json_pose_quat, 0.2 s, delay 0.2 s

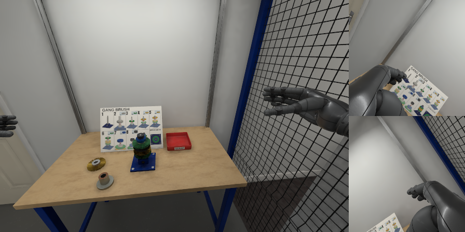R 372 -337 491, 65 74 -16, 76 -61 22, 96, tips 15 -12 123, 21 106 124, 4 106 125, -13 107 122, -28 104 102. L 479 369 426, 54 -80 -26, -83 -56 2, 96, tips 15 12 123, 21 -106 124, 4 -106 125, -13 -107 122, -28 -104 102. Base. Head -11 25. Camera 86 -17 607, 89 -17 -43, -19 -98 0
{"right": {"position": [0.372, -0.337, 0.491], "rotation": [0.197, -0.655, -0.392, -0.615], "gripper": 0.096, "thumb": [0.015, -0.012, 0.123], "index": [0.021, 0.106, 0.124], "middle": [0.004, 0.106, 0.125], "ring": [-0.013, 0.107, 0.122], "little": [-0.028, 0.104, 0.102]}, "left": {"position": [0.479, 0.369, 0.426], "rotation": [0.289, 0.705, -0.367, 0.534], "gripper": 0.096, "thumb": [0.015, 0.012, 0.123], "index": [0.021, -0.106, 0.124], "middle": [0.004, -0.106, 0.125], "ring": [-0.013, -0.107, 0.122], "little": [-0.028, -0.104, 0.102]}, "base": [0.000, 0.000, 0.000], "head": [-0.192, 0.433]}

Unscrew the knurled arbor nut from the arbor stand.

{"right": {"position": [0.375, -0.336, 0.491], "rotation": [0.198, -0.655, -0.392, -0.615]}, "left": {"position": [0.481, 0.370, 0.425], "rotation": [0.289, 0.705, -0.367, 0.533]}, "base": [0.113, 0.018, -0.054]}
